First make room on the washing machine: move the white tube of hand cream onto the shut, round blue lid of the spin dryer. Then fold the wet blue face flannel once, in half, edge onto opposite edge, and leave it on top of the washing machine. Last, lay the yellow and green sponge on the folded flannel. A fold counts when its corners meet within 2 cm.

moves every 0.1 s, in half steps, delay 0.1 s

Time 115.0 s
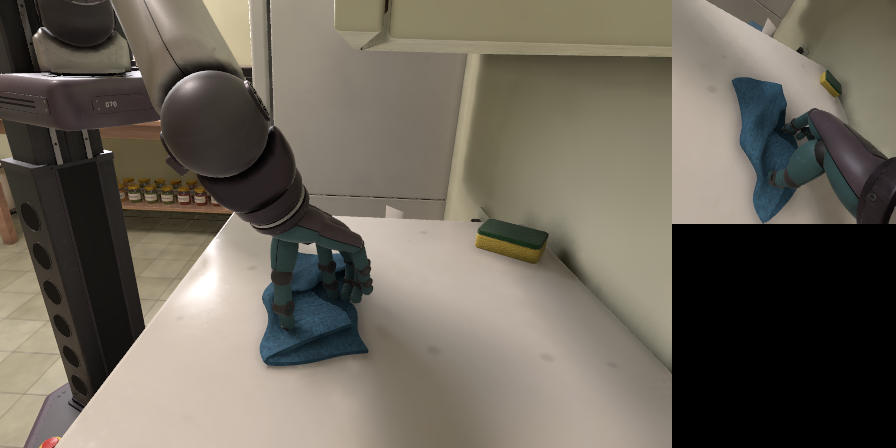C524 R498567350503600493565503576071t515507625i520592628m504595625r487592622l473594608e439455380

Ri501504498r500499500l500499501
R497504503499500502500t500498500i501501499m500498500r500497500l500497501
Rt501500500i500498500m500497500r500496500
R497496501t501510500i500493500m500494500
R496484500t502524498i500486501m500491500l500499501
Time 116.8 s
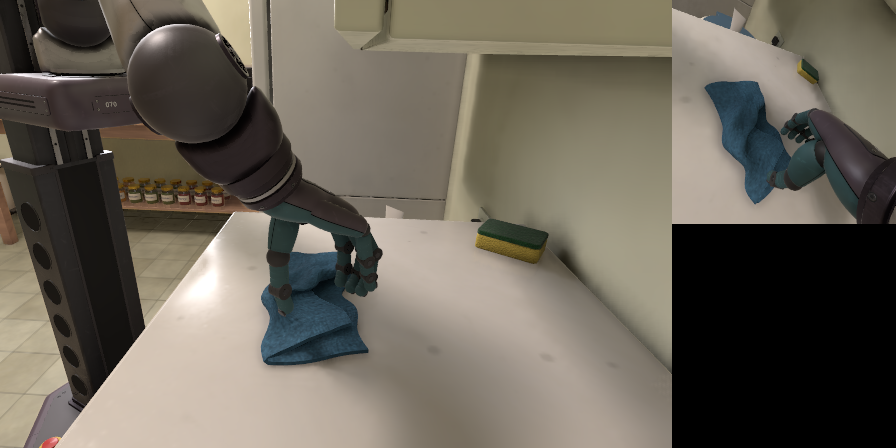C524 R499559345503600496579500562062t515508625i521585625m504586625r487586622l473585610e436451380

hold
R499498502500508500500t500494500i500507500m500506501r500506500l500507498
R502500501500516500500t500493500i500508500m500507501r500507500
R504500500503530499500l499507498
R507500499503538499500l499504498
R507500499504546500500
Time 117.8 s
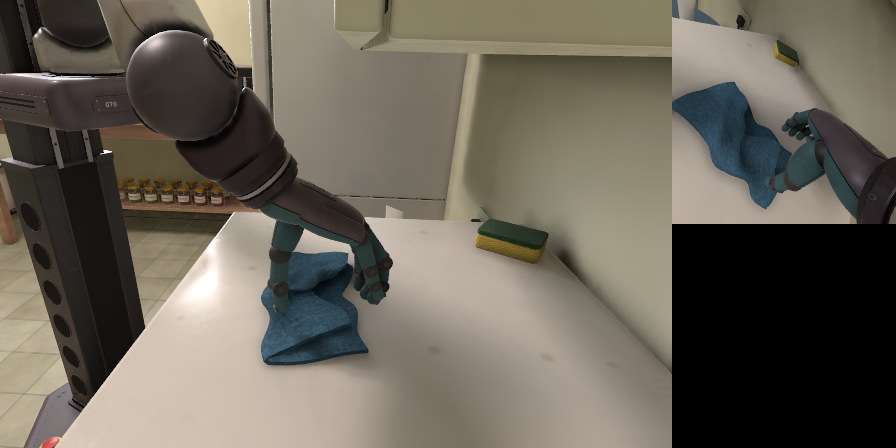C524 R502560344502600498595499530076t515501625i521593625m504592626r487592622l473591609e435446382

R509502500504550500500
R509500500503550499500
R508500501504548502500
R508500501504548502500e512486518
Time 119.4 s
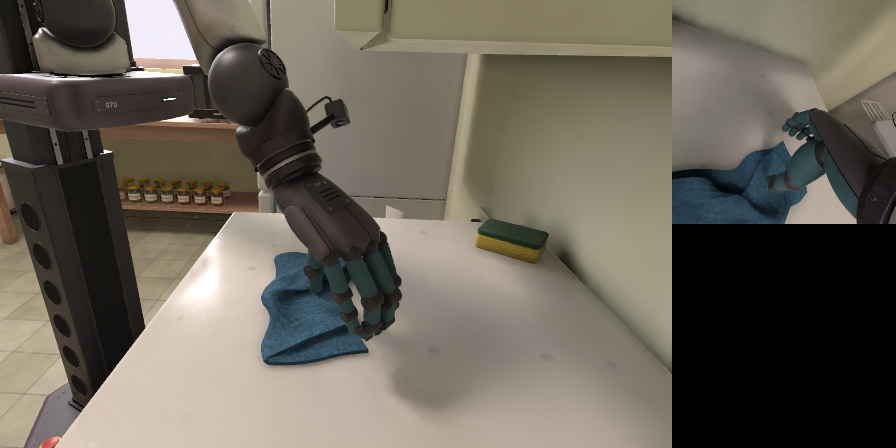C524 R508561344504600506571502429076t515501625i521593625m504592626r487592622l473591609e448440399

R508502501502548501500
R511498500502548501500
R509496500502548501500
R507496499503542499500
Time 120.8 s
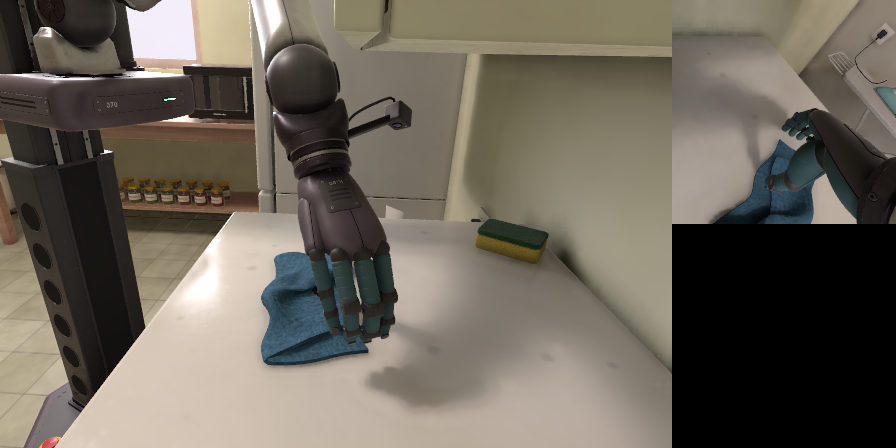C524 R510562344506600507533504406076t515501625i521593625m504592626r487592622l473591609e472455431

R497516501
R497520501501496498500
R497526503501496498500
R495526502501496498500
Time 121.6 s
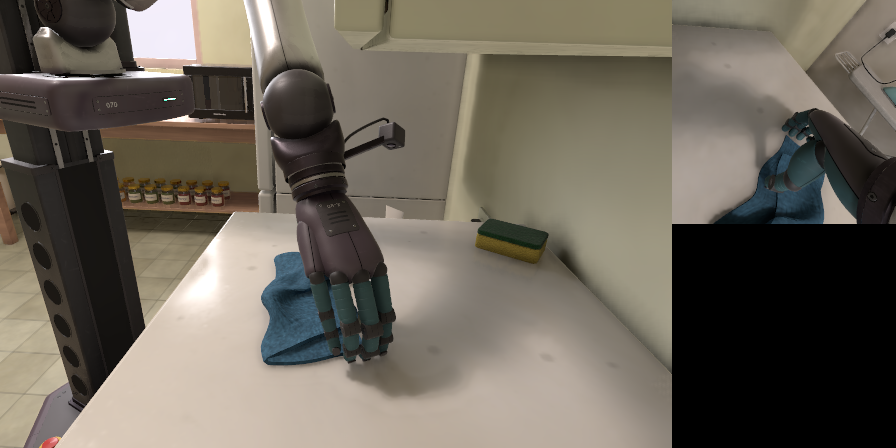C524 R510568344506600507537504407076t515501625i521593625m504592626r487592622l473591609e471455426

Rm500501500
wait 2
R497500503502498501500t500511500i500487500m500488500r500489500l499488501
R496500505
R493500506502496501500t500510500i500488500m500488500r500489500l500490500
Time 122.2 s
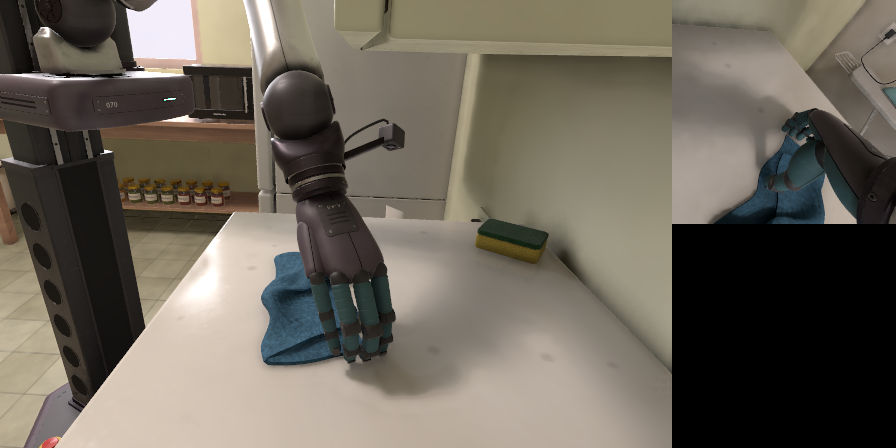C524 R510568345506600507537505407064t515507625i521585625m504587626r487586622l472583610e471455425

R493500506t500509500m500490500l500499499e497494497
R493500506t500508500i500495500m500495500r500495500l500498499e498496495
R495500506503498499500t500502500i500496500m500495500r500495500e499498497
R495500506503496499500t500503500
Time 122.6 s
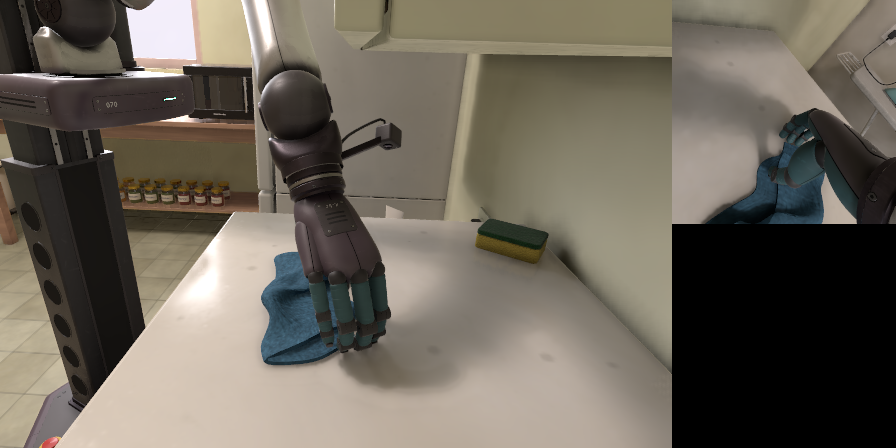C524 R510568345505600508538505408045t515517625i521576625m504577626r487578622l472577609e470453425

R495500506t500505499i500497500m500497499r500493499l500495500
R495500506502496501500t501513498i500494499m500495499r500493499
R495500506502496501500t501517497i499491499m500494499r500494500l500495500
R495498506502496501500t501511498r500495500l500496500
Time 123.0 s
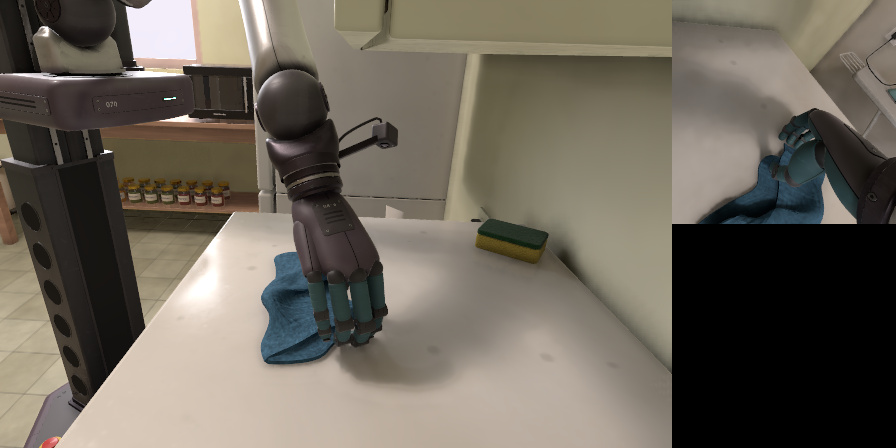C524 R509568347505599509540506409032t516525624i521570625m504573625r487571621l472572609e470452424

R495498506502496501500t500504500m500496500r500495500l500495500
R496498505502496501500t499498501i500499500m500496500r500494500l500495500
R494500504502496501500t499497501r500495500l500496500
Rr500495500l500497500
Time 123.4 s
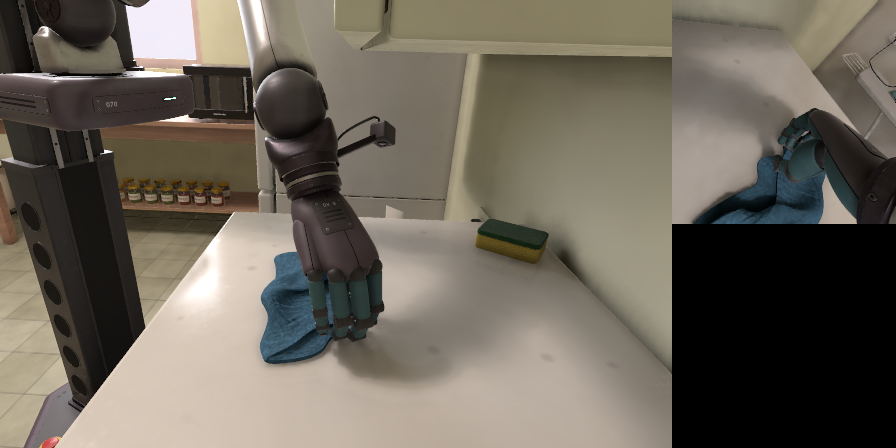C524 R509568347504599510542507410020t516531623i520565624m504568625r487566622l472566609e469451423

Rt500498500m500498500l500498500
R497498501t500498501
Rt500497501i501501501
Rl500499500
Rt500499500i500500501r500498499l500498500
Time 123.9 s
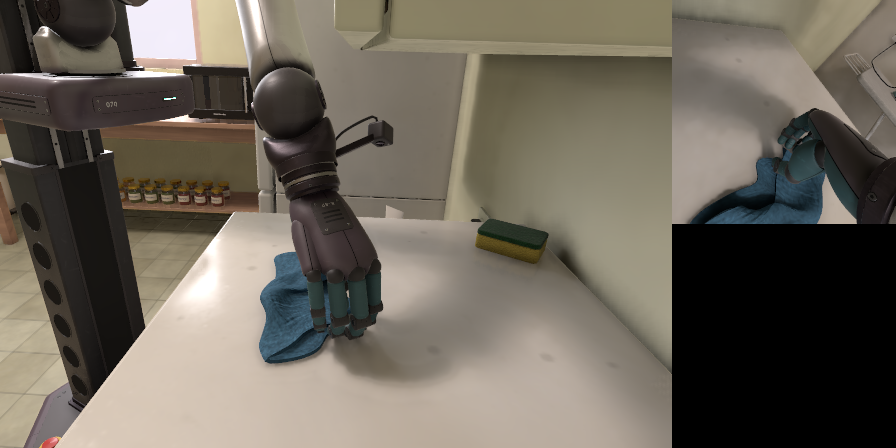C524 R509568348504599511543508410024t515527624i521566626m504566625r487562622l472563609e469451422

R497496501i500499500r500497499
R497492501m500499500
R496484498498500499500
R495476496496500498500
R491478491491500496500
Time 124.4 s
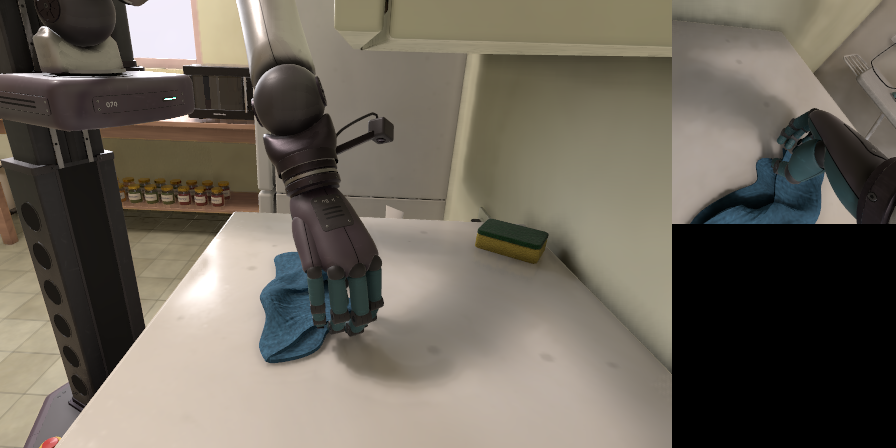C524 R509566348504599510543507410023t515527624i521565625m504565625r487561622l472562609e468450423

R489482491487500494500
R484496493485500495500
R484496491482500496500e389454356
R487488485476500494500e386472359
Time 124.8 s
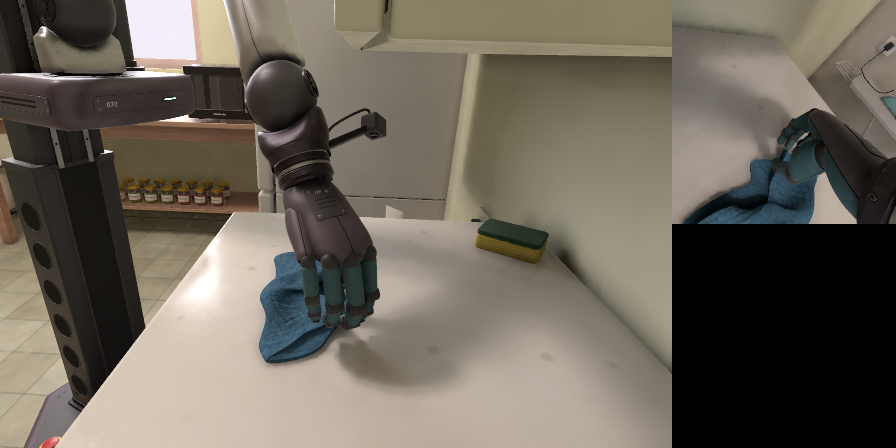C524 R507565346506600502543499410023t516527624i521565625m504565625r487560621l472562609e457442408

R489480480470500489500
R492480483471498487500
R495486487474498489500
R496492494t499494500i500507500m500507500r501508500l500510501
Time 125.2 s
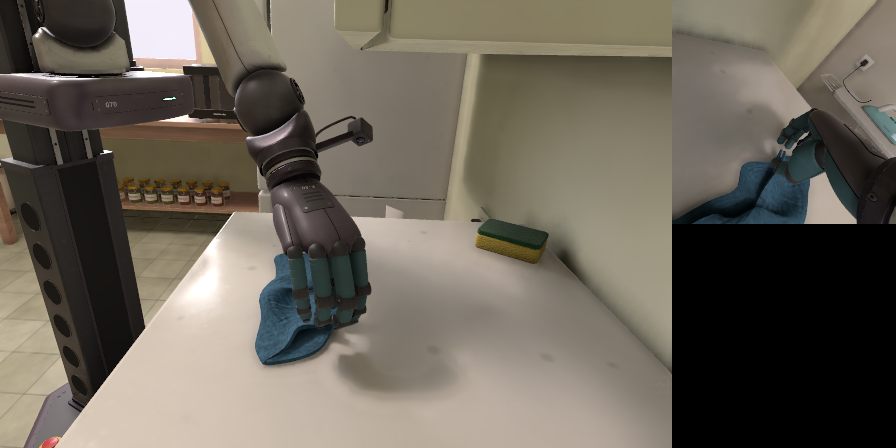C524 R505563342512598487543483411023t516527624i521565625m504565625r487560621l472562609e445441394

Rt499492500i500509500m500509500r500515500l500511501
Rt499494500l500510500
R497498501498500499500r500507500l501506499
Rt500497500
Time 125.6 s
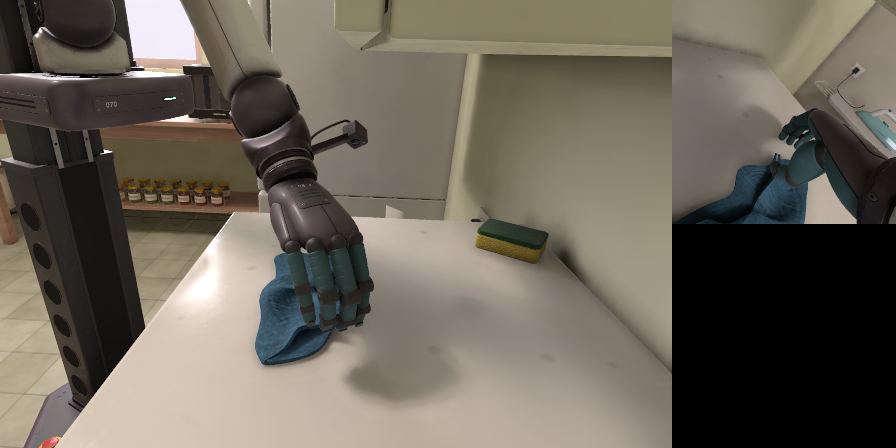C524 R505562342513598484543480412037t515521624i521574625m504574625r487574621l472574609e444441393

hold
Rt499497501l500501500
hold
R497496501
R497490501
R496486498
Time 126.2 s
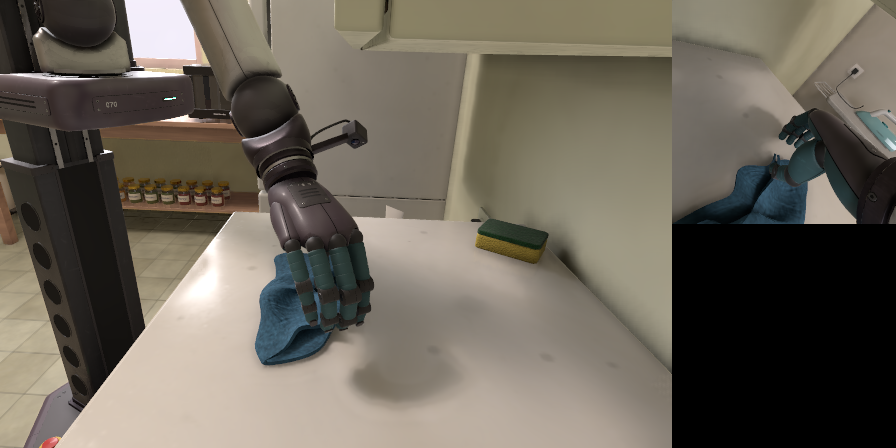C524 R505562342513598483543479412040t515519625i521574625m504574625r488574621l473576609e444441394

R494482495501500498500
R490484489
R485490485t500501499
R483494484
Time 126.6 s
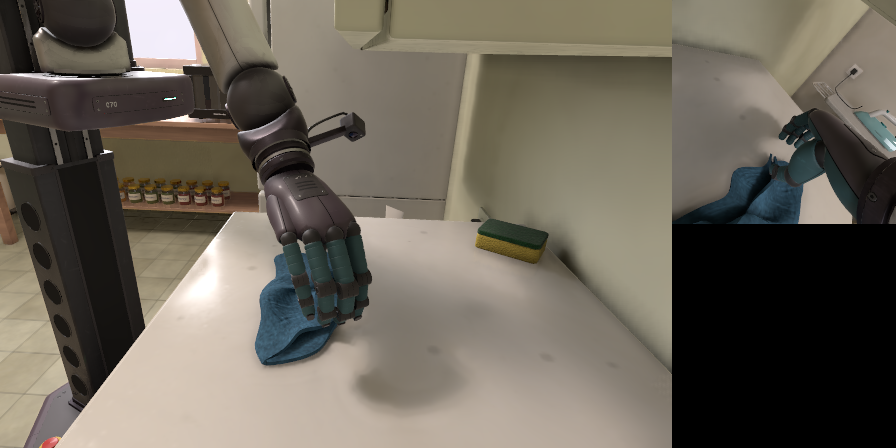C524 R504559340514598484543479412041t515518625i521574625m504574625r488574621l473576609e442439393

R482498481t500501500
R484502482
R484508482
R488514488
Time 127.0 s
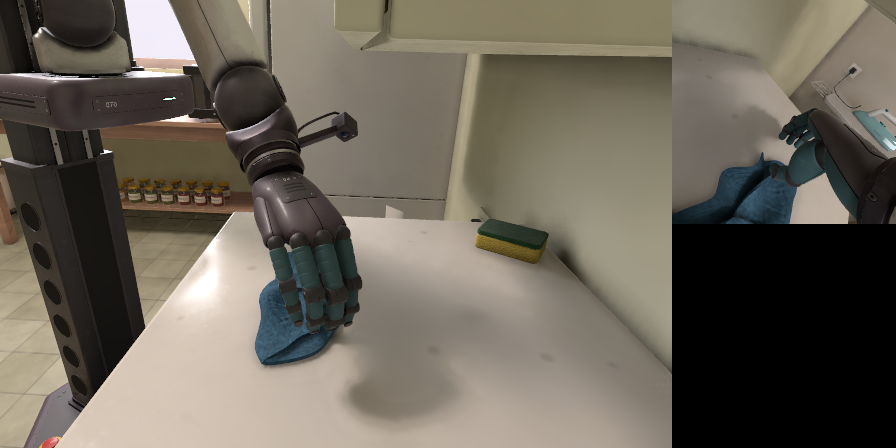C524 R502560338514598484543479412040t515519625i521574625m504574625r488574621l473576609e441439392

R493520492
R502518501
R510514507
R517508512
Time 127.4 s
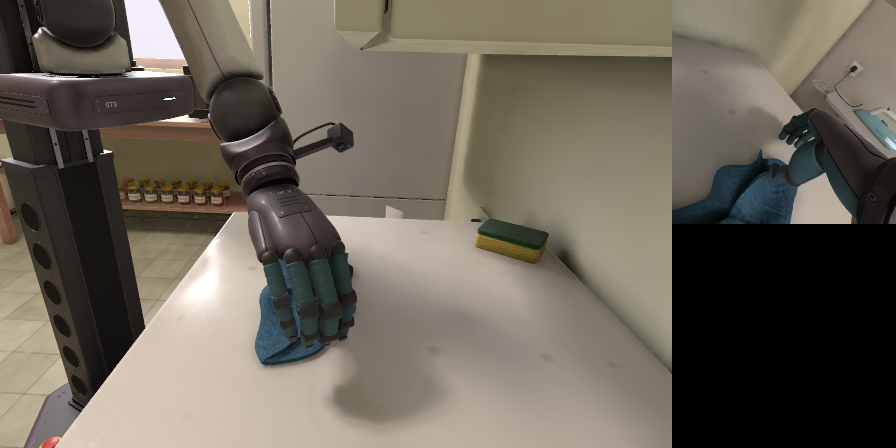C524 R502563337514598484543479412040t515519625i521574625m504574625r488574621l473576609e441442390

R518508514
R518510514
R518512513
R514512508
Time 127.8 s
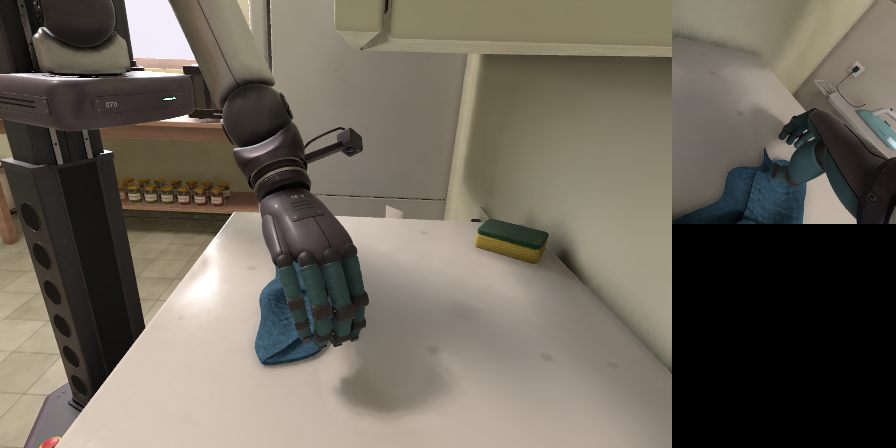C524 R505565339514598484543479412040t515519625i521574625m504574625r488574621l473576609e444444391

R506510505
hold
R499504502
Rt501500500
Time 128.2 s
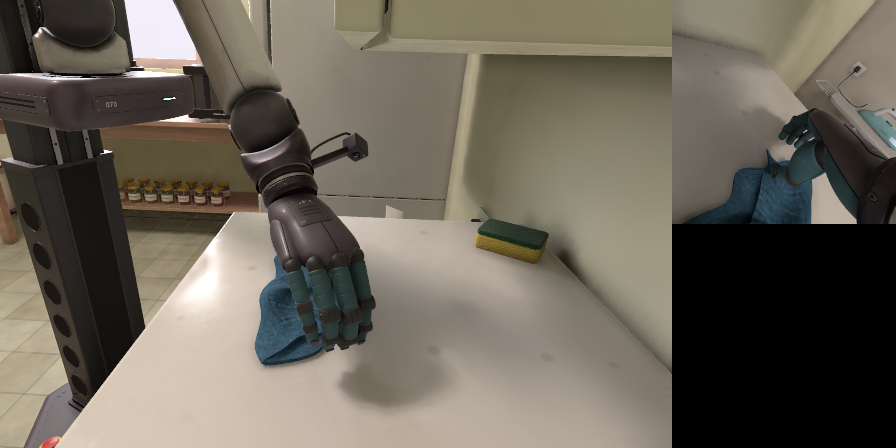C524 R506566339514598484543479412039t514520625i521574625m504574625r488574621l473576609e445445391

Rt502500500
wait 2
R503502497
R509502491
R514502482t503500500
R518500475
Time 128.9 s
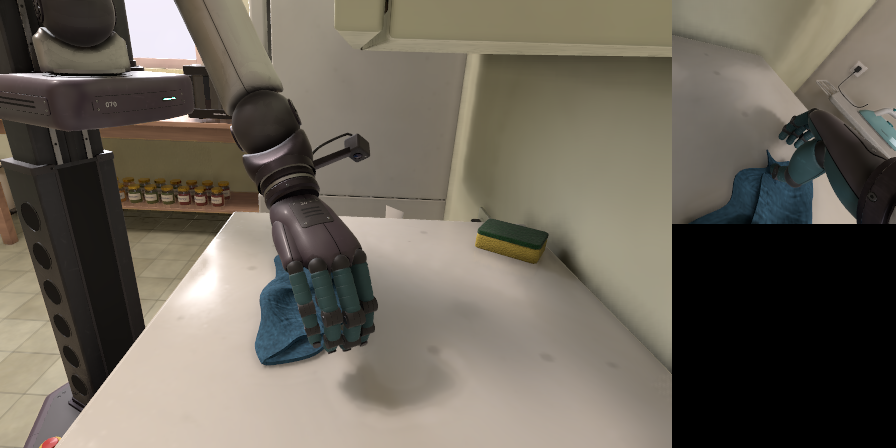C524 R507566338514598484543480412040t514519624i521574625m504574625r488574621l473576609e446445391

R519502471
R519500467498498499500t502503499
R517502466
R513502462498494499500
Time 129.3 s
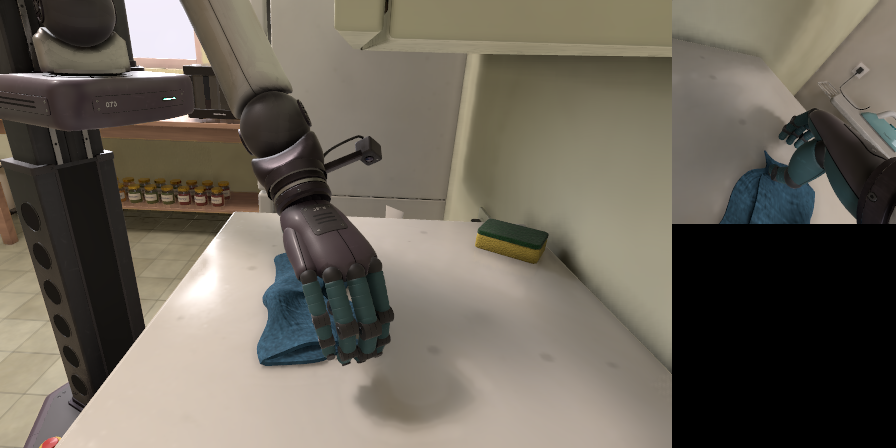C524 R510566334514598484544480412041t516518624i521574625m504574625r488574621l473576609e447448391

R511502461498494499500t501504500
R508500462498494499500
R506500468500494500500t500504500
R504500476t499504500
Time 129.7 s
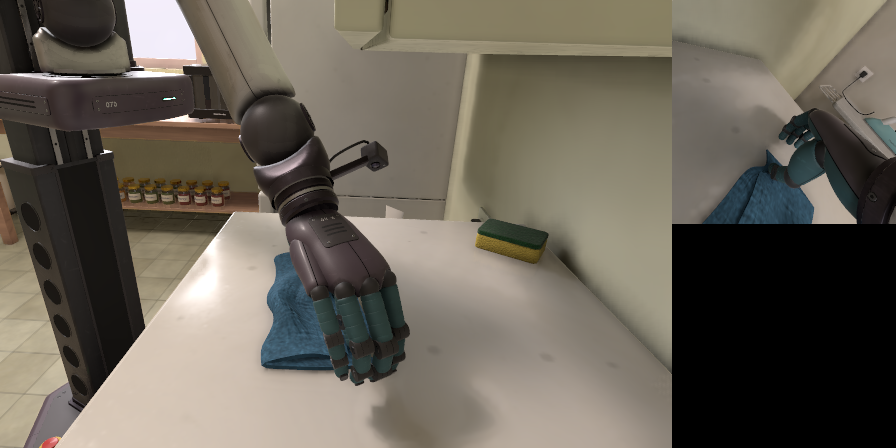C524 R512566328514598485546480414040t517519624i521574625m504574625r488574621l473576609e447450390

hold
Rt498503500
R497500497
Rt498503500
hold
Rt498503500
